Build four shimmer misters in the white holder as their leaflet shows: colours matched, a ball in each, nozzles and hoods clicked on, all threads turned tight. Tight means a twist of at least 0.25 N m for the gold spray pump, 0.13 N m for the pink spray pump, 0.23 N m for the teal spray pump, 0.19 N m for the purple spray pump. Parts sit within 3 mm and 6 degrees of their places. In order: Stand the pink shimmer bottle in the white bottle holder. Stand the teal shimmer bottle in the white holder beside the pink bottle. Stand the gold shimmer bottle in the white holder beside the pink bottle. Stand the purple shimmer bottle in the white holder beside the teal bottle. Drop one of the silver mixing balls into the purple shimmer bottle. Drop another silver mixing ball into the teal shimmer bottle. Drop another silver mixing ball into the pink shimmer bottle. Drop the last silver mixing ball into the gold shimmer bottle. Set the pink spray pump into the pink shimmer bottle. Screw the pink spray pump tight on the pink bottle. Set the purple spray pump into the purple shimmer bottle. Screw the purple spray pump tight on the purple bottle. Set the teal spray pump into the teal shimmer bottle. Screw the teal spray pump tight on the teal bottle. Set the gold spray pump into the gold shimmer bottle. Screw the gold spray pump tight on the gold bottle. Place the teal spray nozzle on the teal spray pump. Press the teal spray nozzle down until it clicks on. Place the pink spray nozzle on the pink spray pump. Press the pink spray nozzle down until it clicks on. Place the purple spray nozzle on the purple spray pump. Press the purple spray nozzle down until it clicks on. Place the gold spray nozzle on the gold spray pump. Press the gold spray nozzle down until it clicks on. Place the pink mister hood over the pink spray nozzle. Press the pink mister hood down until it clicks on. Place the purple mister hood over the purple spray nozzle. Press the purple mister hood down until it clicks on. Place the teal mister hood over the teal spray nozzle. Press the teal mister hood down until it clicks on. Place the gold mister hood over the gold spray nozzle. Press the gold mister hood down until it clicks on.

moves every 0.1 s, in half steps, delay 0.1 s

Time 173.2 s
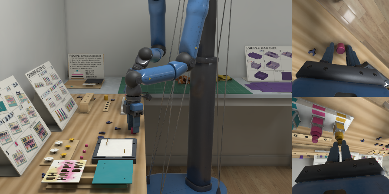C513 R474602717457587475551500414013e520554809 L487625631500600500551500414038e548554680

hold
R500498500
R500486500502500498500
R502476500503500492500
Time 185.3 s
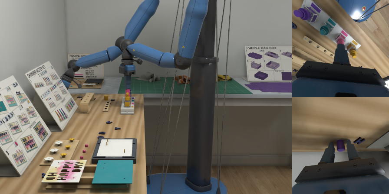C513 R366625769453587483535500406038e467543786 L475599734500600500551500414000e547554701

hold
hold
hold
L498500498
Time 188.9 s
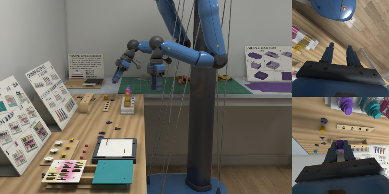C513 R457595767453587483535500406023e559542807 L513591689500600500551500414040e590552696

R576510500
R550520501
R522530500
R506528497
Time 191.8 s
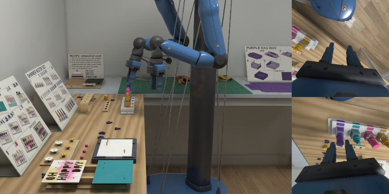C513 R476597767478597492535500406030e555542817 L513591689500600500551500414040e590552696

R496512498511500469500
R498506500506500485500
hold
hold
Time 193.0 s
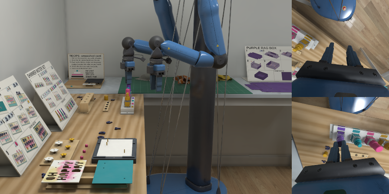C513 R475598767500600500535500406000e544550806 L513591689500600500551500414040e590552696

R500502500
R500510500
R500514500
R500516500
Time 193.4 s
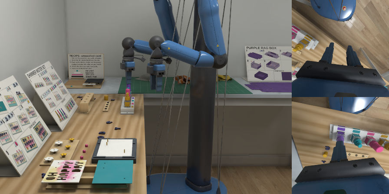C513 R475599767500600500535500406000e544550806 L513591689500600500551500414040e590552696

R500522502
R500526502
R500528502
hold
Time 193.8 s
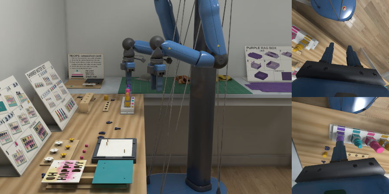C513 R475600767499600500535500406000e544549806 L513591689500600500551500414040e590552696

R500518502
R500500502
R500492502
R500492500
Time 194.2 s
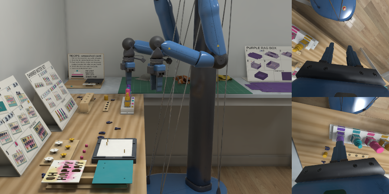C513 R475599767500600500535500406000e544550806 L513591689500600500551500414040e590552696

hold
hold
R500498500
hold
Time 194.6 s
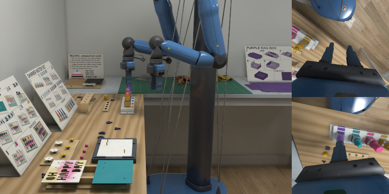C513 R475599767500600500535500406000e544550806 L513591689500600500551500414040e590552696

hold
R496500500
hold
hold
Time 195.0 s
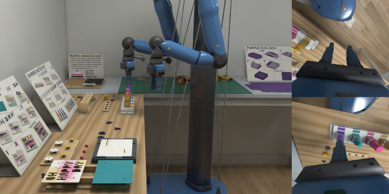C513 R475599767500600500535500406000e544550806 L513591689500600500551500414040e590552696

hold
R483490508500500500538
R461482514500500502500
R434486523498500504500
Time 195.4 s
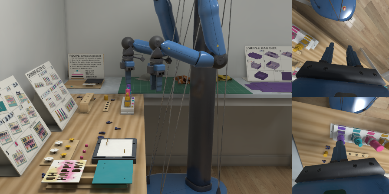C513 R472597768500600500535500406000e542551803 L513591689500600500551500414040e590552696

R413496532497500508500
R403502535497500508500
R401506535497500508500
R403510535497500510500
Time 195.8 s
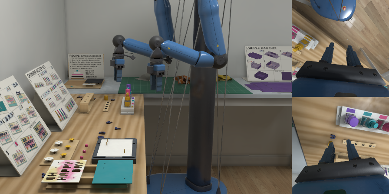C513 R453596775495600497535499406038e531555793 L513591689500600500551500414040e590552696

R403512535497500510500
R403514535497500510500
R403514535497500510500
R405516534497500510500
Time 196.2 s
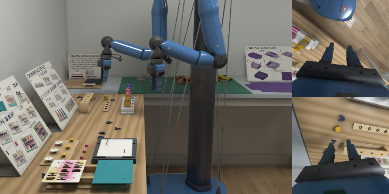C513 R432599783487599494535499406038e515556790 L513591689500600500551500414040e590552696

R405518532497500510500
R405518532497500510500
R405520534499500510500
R405522534497500510500
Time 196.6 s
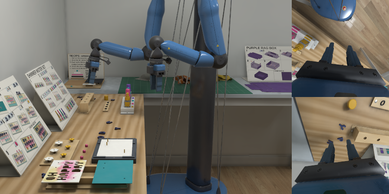C513 R411603791480598492536499407038e499555791 L513591689500600500551500414040e590552696

R405522532497500510500
R407524532497500510500
R407526532497500510500
R411530530497500510500
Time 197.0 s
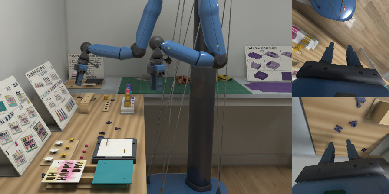C513 R390609799474596489536499407038e482550795 L513591689500600500551500414040e590552696

R419534529497500510500
R440534521
R465528512
R484516504500502502500
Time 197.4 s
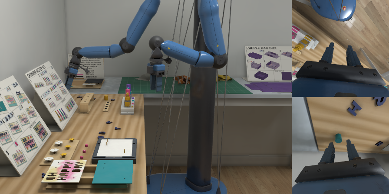C513 R374616805469594488536500407038e469543798 L513591689500600500551500414040e590552696

hold
R502500498
hold
hold
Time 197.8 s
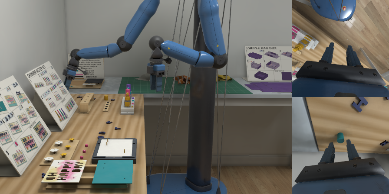C513 R373617805468594488535500406038e468543798 L513591689500600500551500414040e590552696

hold
hold
hold
R502500500
hold
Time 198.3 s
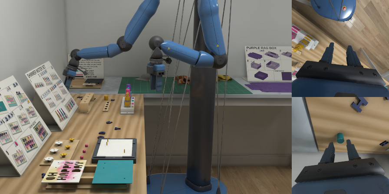C513 R373617805468594488535500406038e468543798 L513591689500600500551500414040e590552696

R500500500
hold
R500512500
R502530498
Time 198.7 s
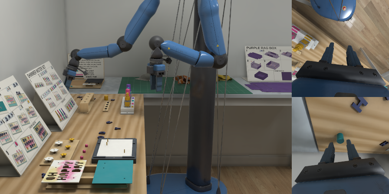C513 R373619805468594488535500406038e468543798 L513591689500600500551500414040e590552696

R502536498
R500528500
R500516500
hold
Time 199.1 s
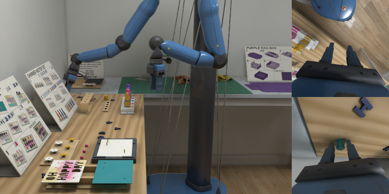C513 R373625805468594488535500406038e466541798 L513591689500600500551500414040e590552696

hold
hold
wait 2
R500500500500498500474
hold
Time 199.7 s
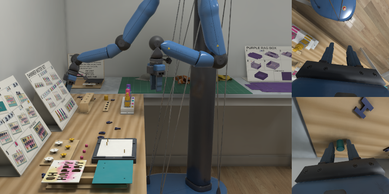C513 R373625805468594488536500407038e466541799 L513591689500600500551500414040e590552696

hold
hold
hold
hold
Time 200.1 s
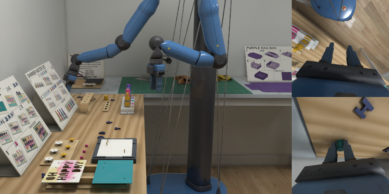C513 R373625805468594488536500407023e466541799 L513591689500600500551500414040e590552696

R502496500
R510478495
R523458489
R550450474
R574450460
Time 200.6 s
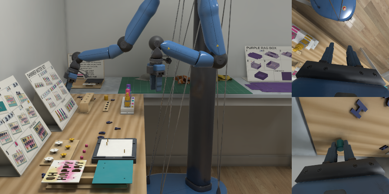C513 R377619803468594488536500407023e475547796 L513591689500600500551500414040e590552696

R590456454
R593462452
R593470450
R593474450
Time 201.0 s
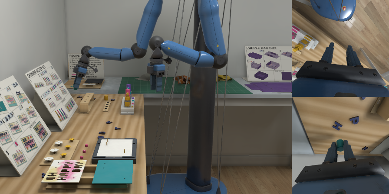C513 R396609793468594488536501407023e497554791 L513591689500600500551500414040e590552696

R595476449
R595478451
R595480449
R597480449
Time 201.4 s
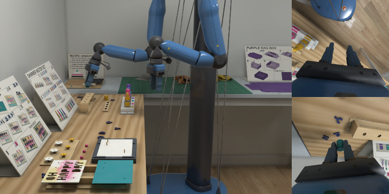C513 R417604782468594488536501407023e518556790 L513591689500600500551500414040e590552696

R595482449
R595484449
R595484451
R595486451
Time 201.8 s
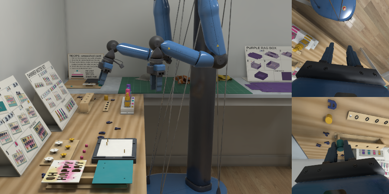C513 R438600770468594488536501407023e537553795 L513591689500600500551500414040e590552696

R595488449
R595490449
R593492450
R589494452
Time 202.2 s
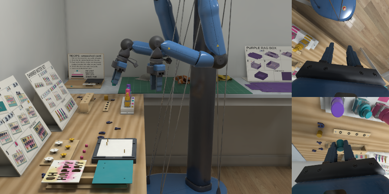C513 R459597759468594489536501407023e545548812 L513591689500600500551500414040e590552696

R576500460
R561506469
R536518480
R513528491
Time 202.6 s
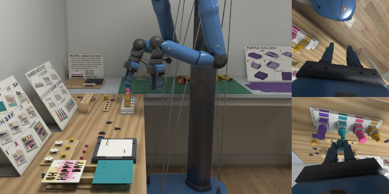C513 R475597751468594488536500407023e538546825 L513591689500600500551500414040e590552696

R502520498
R500506500
hold
R500500500
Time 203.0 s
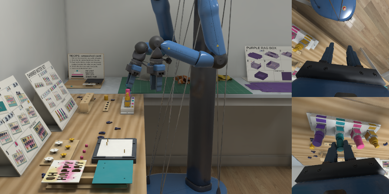C513 R475601751468594488536500407023e538546825 L513591689500600500551500414040e590552696

hold
R500502500
R500504500
R500510500
R500516500
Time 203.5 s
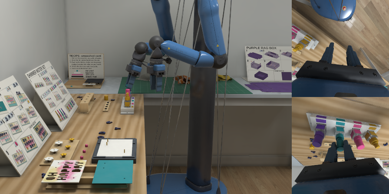C513 R475602751468594488536500407023e538546825 L513591689500600500551500414040e590552696

R500512500
hold
R500502500
hold
R500502500500502500510
R500502500500502500507
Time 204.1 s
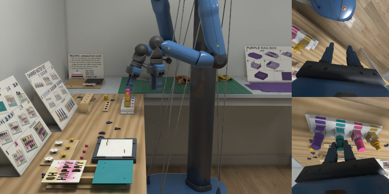C513 R475604751468594488536500407023e538546825 L513591689500600500551500414040e590552696

hold
hold
R500500500
hold
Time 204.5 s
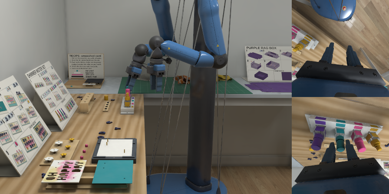C513 R475604751468594488535500406030e537546825 L513591689500600500551500414040e590552696

R500498500
R500488500
R500478500500500498500
R502480502505500487500
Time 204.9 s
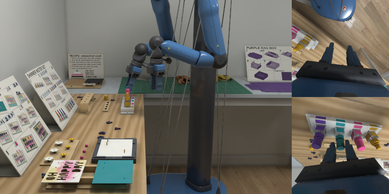C513 R475601751468594488535500406030e538546825 L513591689500600500551500414040e590552696

R504484502510500479500
R504486500511500473500
R502490500511500471500
R498496498511500473500
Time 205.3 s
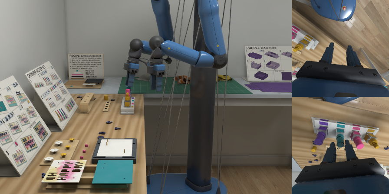C513 R476599751484599494535500406030e537549817 L513591689500600500551500414040e590552696

R496500498509500475500
R496500500506500483500
R498500500
hold
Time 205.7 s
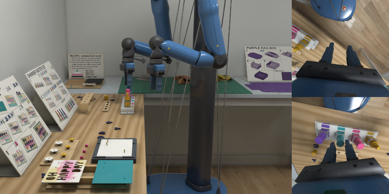C513 R475598751500600500535500406030e532553806 L513591689500600500551500414040e590552696

hold
hold
hold
R500500500500500500470
hold
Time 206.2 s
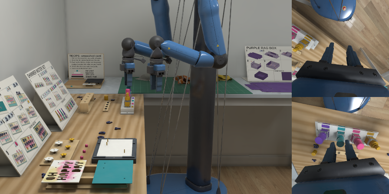C513 R475598751500600500535500406030e532553806 L513591689500600500551500414040e590552696

hold
hold
hold
hold
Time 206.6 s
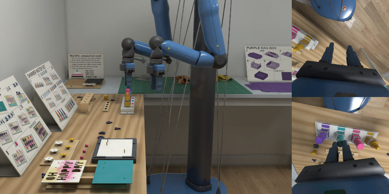C513 R475598751500600500535500406003e532553806 L513591689500600500551500414040e590552696

hold
hold
R500502500
R500510500
R500514500
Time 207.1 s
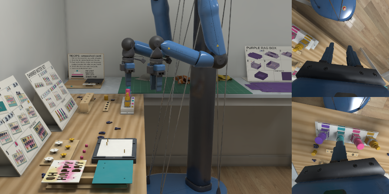C513 R475599751500600500535500406000e532553806 L513591689500600500551500414040e590552696

R500516500
R500522500
R500526500
R500528500
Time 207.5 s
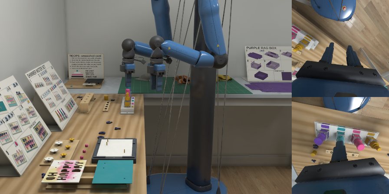C513 R475600751499600499535500406000e532553806 L513591689500600500551500414040e590552696

hold
R500520502
R500504502
R500494500
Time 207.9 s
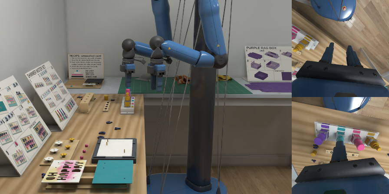C513 R475600751499600500535500406000e532553806 L513591689500600500551500414040e590552696

R500492500
hold
hold
hold
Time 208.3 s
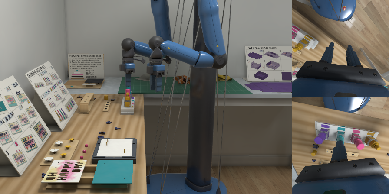C513 R475599751500600500535500406000e532553806 L513591689500600500551500414040e590552696

hold
R487490509500500498538 L500500500
R472482523
R452492543
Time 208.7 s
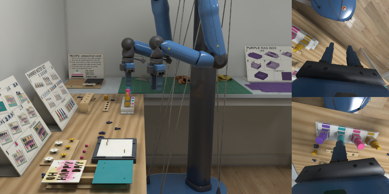C513 R474597752500600499535499406000e532553804 L513591689500600500551500414040e590552696

R434508561
R427522568
R427532568502500502500
R427540566
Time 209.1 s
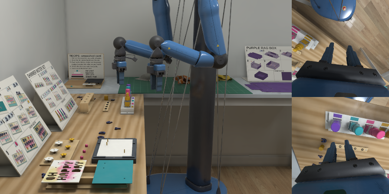C513 R460600766501600499535499406038e531554796 L513591689500600500551500414040e590552696

R429544564
R434550559
R440556555
R458552539
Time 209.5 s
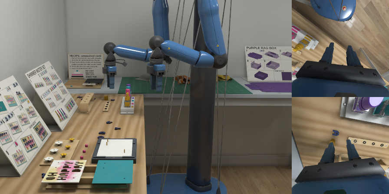C513 R445610779501600499535499406038e522556790 L513591689500600500551500414040e590552696

R476540523
R489522509
hold
hold
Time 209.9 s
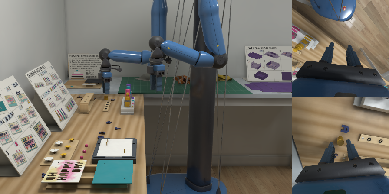C513 R440617784500600500535500406038e520556790 L513591689500600500551500414040e590552696

hold
hold
R500522500
R500540500
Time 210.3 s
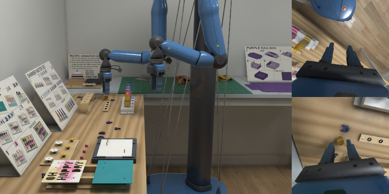C513 R440618784500600500535500406038e520556790 L513591689500600500551500414040e590552696

R500536500
R500522500
R500510500
hold
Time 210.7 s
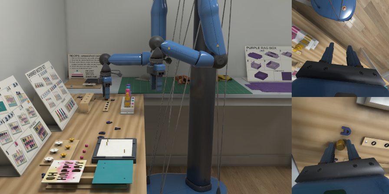C513 R440625784500600500535500406038e519556790 L513591689500600500551500414040e590552696

hold
hold
hold
R500500500500500500474
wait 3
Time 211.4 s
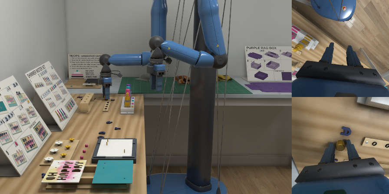C513 R440625784500600500535500406031e519556790 L513591689500600500551500414040e590552696

hold
hold
R502486496
R507462487
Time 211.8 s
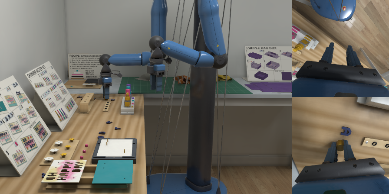C513 R440624783500600500535500406023e519556790 L513591689500600500551500414040e590552696

R517446470
R530438446
R541440429
R546448421
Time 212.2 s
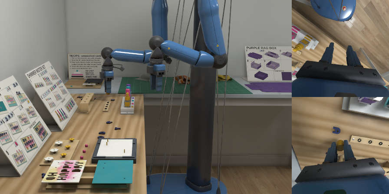C513 R446611773499600501535501406023e524556792 L513591689500600500551500414040e590552696

R547456416
R547460414
R547464412
R549468410
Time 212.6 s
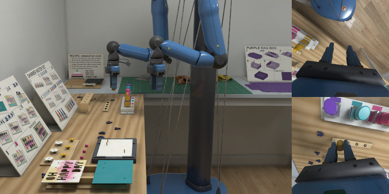C513 R456602754499600501535501406023e524556795 L513591689500600500551500414040e590552696

R551472410
R550474408
R550478408
R550484408
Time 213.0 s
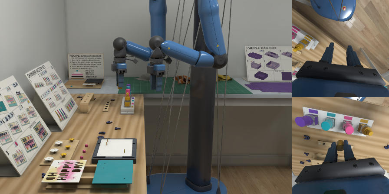C513 R467596734499600501535501406023e518556793 L513591689500600500551500414040e590552696

R545494415
R539506429
R525520451
R512532477
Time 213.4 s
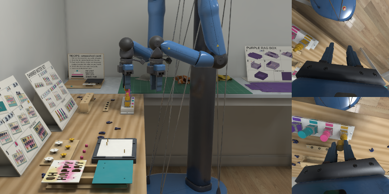C513 R475597718500600501535501406023e513556787 L513591689500600500551500414040e590552696

R503528494
R500514500
hold
hold
